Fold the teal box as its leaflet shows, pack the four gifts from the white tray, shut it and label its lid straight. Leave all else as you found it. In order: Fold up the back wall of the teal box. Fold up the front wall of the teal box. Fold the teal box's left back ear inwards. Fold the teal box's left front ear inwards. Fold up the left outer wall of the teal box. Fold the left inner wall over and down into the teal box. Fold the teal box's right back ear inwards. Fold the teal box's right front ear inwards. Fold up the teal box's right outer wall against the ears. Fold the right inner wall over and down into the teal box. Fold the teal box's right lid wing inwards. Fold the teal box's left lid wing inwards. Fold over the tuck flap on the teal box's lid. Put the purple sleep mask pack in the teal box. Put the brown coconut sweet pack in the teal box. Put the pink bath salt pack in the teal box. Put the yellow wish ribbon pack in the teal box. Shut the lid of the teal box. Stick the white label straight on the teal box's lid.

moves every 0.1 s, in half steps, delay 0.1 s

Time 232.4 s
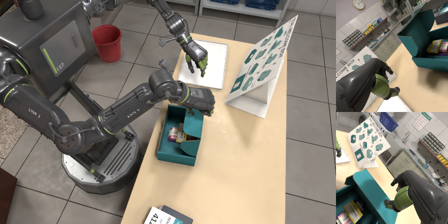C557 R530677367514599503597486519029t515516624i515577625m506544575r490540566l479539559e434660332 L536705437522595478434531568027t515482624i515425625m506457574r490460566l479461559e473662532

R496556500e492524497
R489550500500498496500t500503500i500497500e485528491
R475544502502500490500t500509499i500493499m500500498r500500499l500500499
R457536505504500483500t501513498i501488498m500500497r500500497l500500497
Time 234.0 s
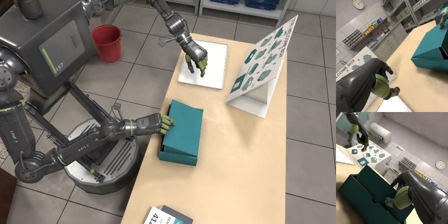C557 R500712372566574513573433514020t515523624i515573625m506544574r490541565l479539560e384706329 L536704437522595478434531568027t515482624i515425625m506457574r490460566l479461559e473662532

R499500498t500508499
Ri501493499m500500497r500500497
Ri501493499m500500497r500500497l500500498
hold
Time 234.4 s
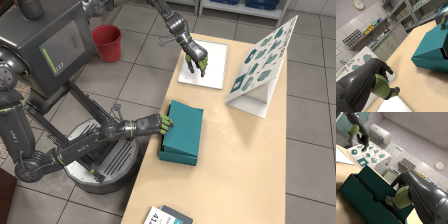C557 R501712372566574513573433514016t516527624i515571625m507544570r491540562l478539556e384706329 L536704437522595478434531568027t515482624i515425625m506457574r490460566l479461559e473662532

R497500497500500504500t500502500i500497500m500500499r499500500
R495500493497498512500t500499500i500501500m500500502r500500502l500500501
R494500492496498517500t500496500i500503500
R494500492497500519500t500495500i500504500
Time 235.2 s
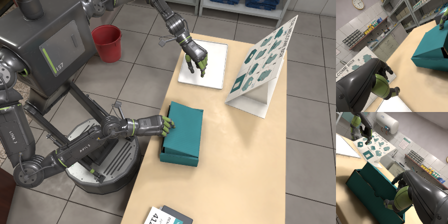C557 R498714370548587510585451518033t516515624i515584625m507543572r490540564l478539558e390697322 L536704437522595478434531568027t515482624i515425625m506457574r490460566l479461559e473662532

R485528500496500517500i500510499l501500501
R487532501498500510500
R489532500500500504500i500501500l500500501
R494528501i500498501
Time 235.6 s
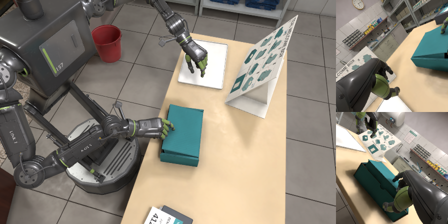C557 R496721370540591508589459518046t515508624i515594624m507543574r491540566l479539559e390698322 L536704437522595478434531568027t515482624i515425625m506457574r490460566l479461559e473662532

R496526500i500497501
R496522502i500496501
R498516501i500495501
Ri500494501
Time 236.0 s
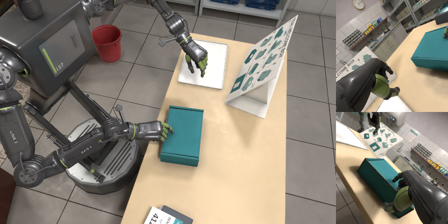C557 R495725370541591508589458518045t515508624i515593625m507543574r490540566l479539560e388699323 L536704437522595478434531568027t515482624i515425625m506457574r490460566l479461559e473662532

R497504499i501493501
Ri501492501
hold
Ri501491501
Ri501490500
Ri501490500
Ri501489500
hold
Ri501488501
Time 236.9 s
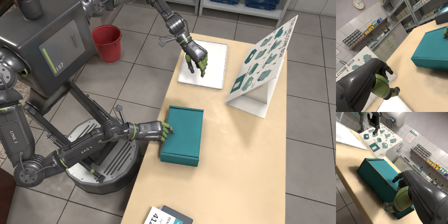C557 R496725370542591508589458518044t515508624i515590625m507543574r490540566l479539560e388699323 L536704437522595478434531568027t515482624i515425625m506457574r490460566l479461559e473662532

Ri501488501
Ri501487501
hold
Ri501486500
R495508498
hold
Ri502487500
Ri502486500
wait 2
R496502500
R494494501
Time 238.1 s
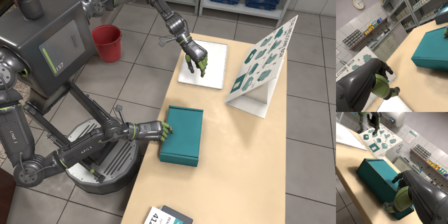C557 R496724370542590508589457518043t515508624i515587625m507543574r490540566l479539560e388699323 L536704437522595478434531568027t515482624i515425625m506457574r490460566l479461559e473662532

R496488500
R497482497i500492500e512484486
R495466498i500497500e513480484
R494452501i499505500e512480486
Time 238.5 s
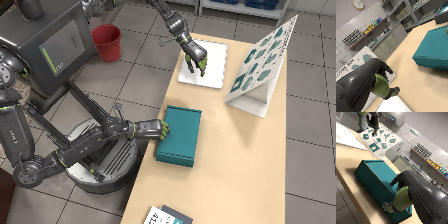C557 R495720370540591508589459518037t515508625i516576625m507543574r490540566l479539560e390697321 L536705437521595478434531568027t515482624i515425625m506457574r490460566l479461559e473662532

R496464500i499509500e508488492
Ri499508500e506496498
hold
Ri500502500
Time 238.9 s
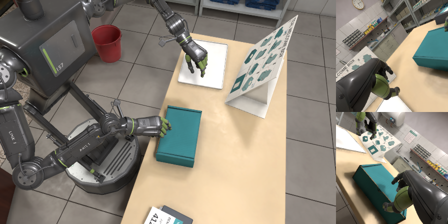C557 R495716370540591508589459519042t515508624i515585625m507543574r490540566l479539560e391695320 L536704437522595478434531568027t515482624i515425625m506457574r490460566l479461559e473662532

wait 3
R497498499
hold
hold
R489456496 L491496495500504500500t500495500i500510500
R483418492t500506500i500494500 L486494488500508500500
R477414482499502498500t500512500i500488500 L483492486500508500500t500495500i500504500
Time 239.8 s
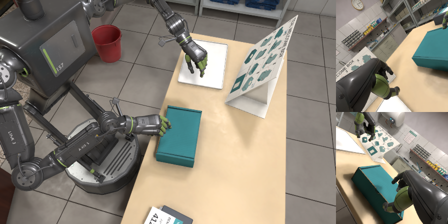C557 R493708370540591508589459519040t515509624i515584625m507543574r491540566l479539560e392692317 L535704436521595477436531570020t515479624i515432625m506457574r490460566l479461559e473662532

R471434469500506496500i500488500 L483494486500508500500t500496500i500503500
R464462452502514488500t500510500i500489500 L483494486500508500500t500496500
R457488436501522482500t500508500i500495500 L483494486500508500500t500496500
R454504424501528478500t500502500i500496500 L486492487500508500500
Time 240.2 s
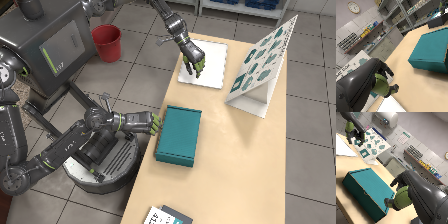C557 R487699359548588504587452509020t515522625i515571626m507543574r490540566l479539560e381690313 L532703433519595476440531574014t515474624i515434625m506457574r490460566l479461559e474663531

R454510422501528478500t500503500 L486492487500508500500t500493499i500507499m500500499r500500498l500500499
R455512421501526478500t500503499i500494499 L486494487499508498500t500497499i500502499m500499500r500500499l500501500
R455512421501526478500t499500500i500499500 L486494487500508500500t501493498i501507498m500500499r500500498l500500499
R455514421501528478500t500501500 L486494487500508500500t500502501i500497501m500500501r500500501l500500501
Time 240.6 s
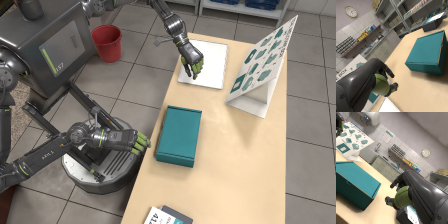C557 R478701341562578494578438491015t515525624i515567625m507543574r490540566l479539560e360694315 L529702430518595475444531577007t515469623i516438624m506456573r490460565l478461559e475663530

R455514421501528478500 L486494487500508500500
R457512420501528478500e430526550 L484494487500508500500
R458512422499528478500e441532560 L484494487500508500500
R458512422499528478500e452542575 L486494487500508500500
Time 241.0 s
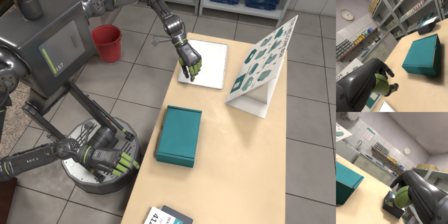C557 R469703323571567480563426476016t515525624i515568625m507543574r490540566l479539560e344699326 L526701427516595474449531580011t515472625i516435625m506457574r490460566l478461560e475664529

R458512422501528478500e464552589 L486494488500508500500
R458512422501528478500e482556599 L486494488500508500500
R461512425500528480500e499552598 L486494488500506500500
R476508454501518487500e506534565 L492496492500504500500
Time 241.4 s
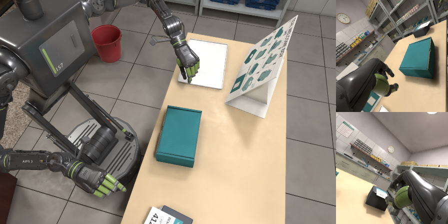C557 R460706306575556466545418464016t515525624i515568625m507543574r490540566l479539560e339710345 L523700424515595473454531583011t515472625i516435625m506457574r490460566l478461560e476665528

R491504484 L497498497
hold
hold
hold
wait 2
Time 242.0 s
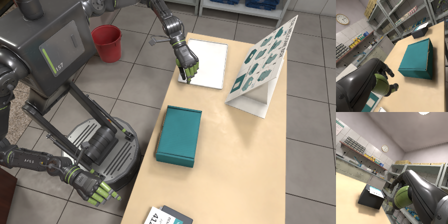C557 R459706304576554464542417462016t515525624i515568625m507543574r491540566l479539560e340712348 L523700424515595473455531584011t515472625i516435625m506457574r490460566l478461560e476666528

R501498502
hold
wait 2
R524526485
R552554469t500501500i500499500
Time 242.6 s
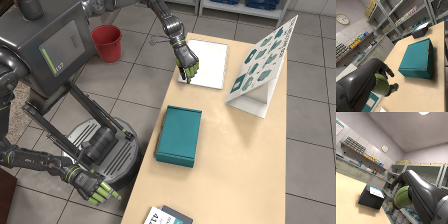C557 R460707304576554464542417463016t515525624i515568625m507543574r491540566l479539560e343713349 L523700424515595473454531584011t515472625i516435625m506457574r490460566l478461560e476666528

R564562466
R562556467
R556540469
R550522474
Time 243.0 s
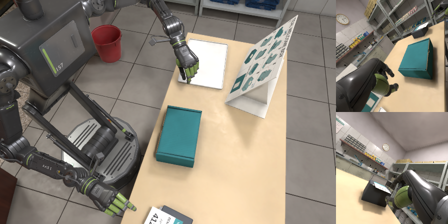C557 R474720296576554464542417462014t515526624i515568626m507543574r491540566l479539560e361719353 L523701424515595473454531584011t515472625i516435625m506457574r490460566l478461560e476666528

R528508484
R507500495
hold
hold
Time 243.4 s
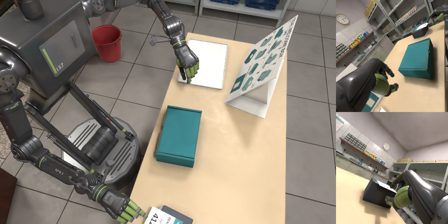C557 R479722294576554464542417462014t515526624i515568626m507543574r490540566l479539560e365719353 L523701424515595473454531584011t515472625i516435625m506457574r490460566l478461560e476666528

hold
hold
hold
R497500497
hold
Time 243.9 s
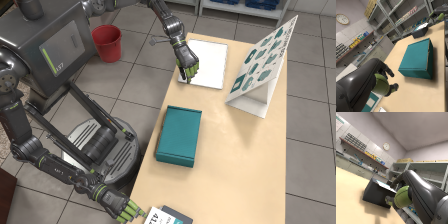C557 R479722294576555464542417462014t515526624i515568626m507543574r491540566l479539560e365719353 L523701424515595473454531584011t515472625i516435625m506457574r490460566l478461560e476666528

hold
hold
R504498498
R508498494i500499500
R516498491t500505499i500495499l500500499
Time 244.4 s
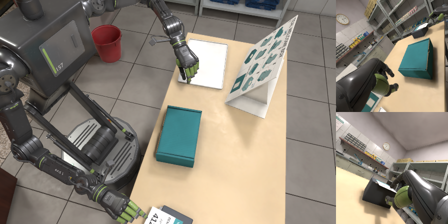C557 R480722293576554464542417462014t515526624i515567626m507543574r491540566l479539560e366719353 L523701424515595473454531584011t515472625i516435625m506457574r490460566l478461560e476666528

R521498489t500503500i500497500l501500500
R525498487t500504499i500496499
R523498488t500503500i500497500
R514496492i500496500
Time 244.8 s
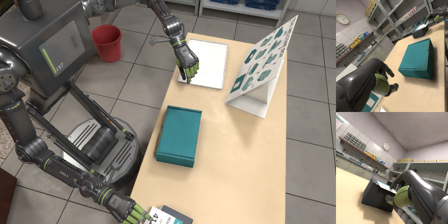C557 R485722290576555464542417462008t515531624i516563625m507543574r491540566l479539559e372719351 L523701424515595473454531584011t515472625i516435625m506457574r490460566l478461560e476666528

R503494497t500502501
Rt499503500i500496500
R496496500t499504500i500496500
R497496499t500505500i501496500
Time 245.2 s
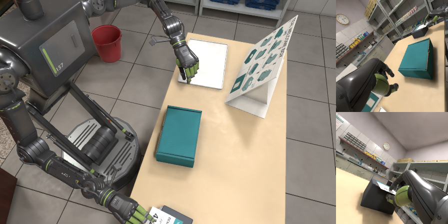C557 R486722290576554464542417462002t515534624i516558625m507543574r491540566l479539559e373718350 L523700424515595473454531584011t515472625i516435625m506457574r490460566l478461560e476666528

R498494501i500496500
Rt500504500i500496500
R497496499t500504500i500496500
R497496499t500505500i500500499
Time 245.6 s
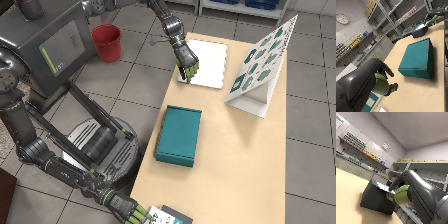C557 R486721290576554464542417462000t515538625i516555626m507543574r491540566l479539559e372718350 L523701424515595473454531584011t515472625i516435625m506457574r490460566l478461560e476666528

Rt500505500i500500499
Rt500503499i501495499
Rt501505497i502489497m500500498r500500498l500500498
R497494499t501509496i503485495m500500497r500500497
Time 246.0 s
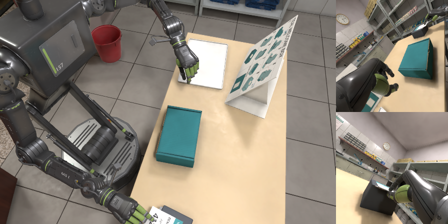C557 R486721290576554464542417462000t515540624i516554626m507543573r491540566l479539559e372718349 L523701424515595473454531584011t515472625i516435625m506457574r490460566l478461560e476666528

R497478499i502487495m500500497l500500497
R494458502m500500497r500500497
R491446504i501489496m500500497r499500497l500500498
R487442506m500500497l500500498e469472444
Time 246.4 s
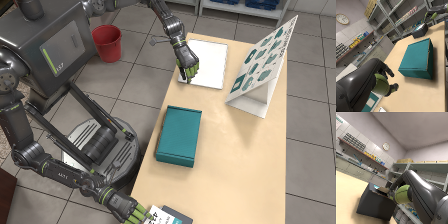C557 R486714290576554464542417462000t515541624i517552625m507544569r490540562l479539556e368715342 L523701424515595473454531584011t515472625i516435625m506457574r490460566l478461560e476666528

R483436507m500500497r500500497l501501498e469466442
R481432512e468466446
R486438523i502490496m500500497r500501497l500501498e476472460
R492450538500498500500e487482475
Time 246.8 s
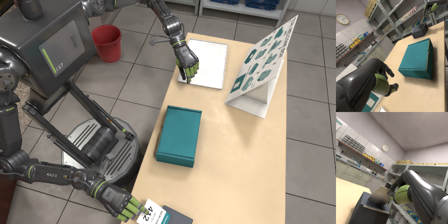C557 R483700293576555464542417462000t515541624i517552625m507544566r490540559l479540554e362709332 L523701424515595473454531584011t515472625i516435625m506457574r490460566l478461560e476666528

R505464559498496501500e501494493
R520480576500492500500m500501498r500501498l500501498e516508506
R531490587500490500500e528516521
R533496592500490500500e534522529
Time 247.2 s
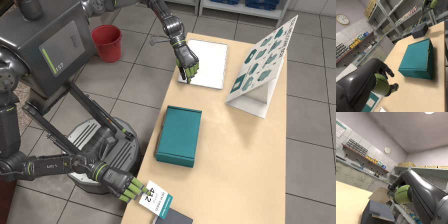C557 R487695309577555468544417465000t515541624i517552625m507545563r490541556l478542551e365710332 L523701424515595473454531584011t515472625i516435625m506457574r490460566l478461560e476666528

R535496596499490498500t501509497r499502499e536522534
R534498599499490498500e540522537
R533496597500490500500e541520539
R534498594500490500500e541518541
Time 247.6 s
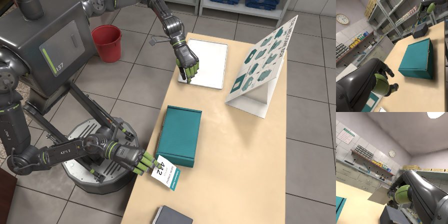C557 R495695330579555473546417468000t515541624i517552625m507545563r490543556l478542551e373714341 L523701424515595473454531584011t515472625i516435625m506457574r490460566l478461560e476666528

R534498594500490500500e543516545
R534500594500492500500e544514547
R534498594500492500500e543510545
R533498597500490500500e544502527
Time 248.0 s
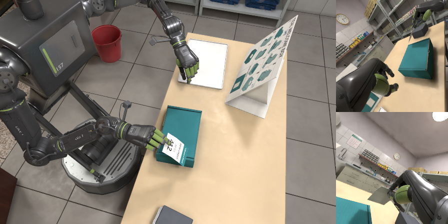C557 R503695351581555478548417471000t515541624i517552625m507545563r490543556l478542551e383717351 L523701424515595473454531584011t515472625i516435625m506457574r490460566l478461560e476666528

R532498595500490500500e546500526
R531498587502492499500e542502537
R518498553502494499500
R503498518
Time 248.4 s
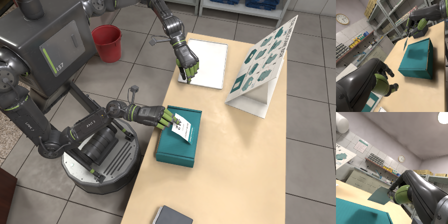C557 R509695369582555483550417474000t515541624i517552625m507545563r490543556l478542551e391718357 L523701424515595473454531584011t515472625i516435625m506457574r490460566l478461560e476666528

hold
Rt502509497
hold
hold
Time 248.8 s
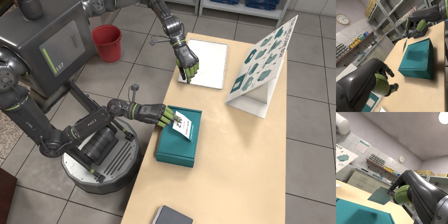C557 R509695369582555483550417474000t516541624i517552625m507545563r490543556l478542551e391718357 L523700424515595473455531584011t515472625i516435625m506457574r490460566l478461560e476666528

R500512500 L507500465500504500500
R499524498 L515504428500508500500
R497530497 L516506410499508498500
R492528497 L517506412499508498500
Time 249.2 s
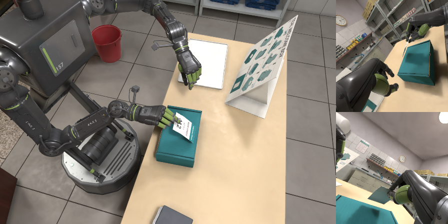C557 R509700369582555483550417474000t516541624i517552625m507545563r490543556l478542551e389719358 L525702412513595472458531585011t515472625i516435625m506457574r490460566l478461560e482676515

R487526501 L516504415500508500500
R486524504 L517504417500508500500
R486524504e485500491 L517504417499508498500
R487522501e490496476 L515504422499508498500
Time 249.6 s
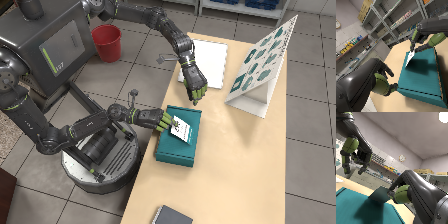C557 R507705370582555483550417474000t516541624i517552625m507545563r490543556l478542551e385720359 L529703393511595471464531588011t515472625i516435625m506457574r490460566l478461560e489683497

R490514498e495498483 L507502449
hold
L498496501499500498500
hold
